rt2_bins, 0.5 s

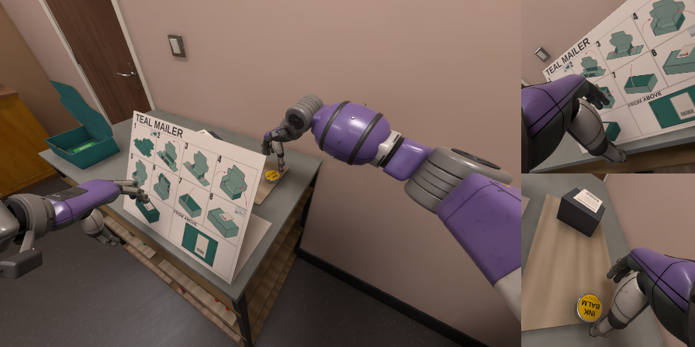R 664 -189 936, 0 -1 -100, 97 24 0, 80, tips 15 -1 124, 21 94 125, 4 95 125, -13 95 122. L 478 183 984, 23 -13 -97, -83 49 -26, 79, tips 15 0 124, 21 -94 125, 4 -94 125, -12 -95 122. Base. Head -14 40. Camera 173 -21 1312, 74 -19 -64, -25 -97 0

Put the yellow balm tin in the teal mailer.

0 128 128 120 128 128 128 42 128 128 128 128 128 128 128 128 128 128 128 128 128 128 128 128 128 128 45 128 128 128 128 128 128 128 128 128 128 128 128 128 128 128 128 128
